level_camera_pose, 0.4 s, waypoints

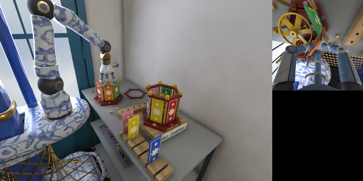R -190 379 832, -2 100 5, 28 6 -96, 27, tips 0 -23 146, 18 11 146, -17 11 146. Base. Camera 542, 1 46 89, 100 -2 0
R453595458498600505528506404027t500500500i500500500m500500500 B500500500

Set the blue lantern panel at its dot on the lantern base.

R453589458498600505528505404028t500501500i501500500m498500500
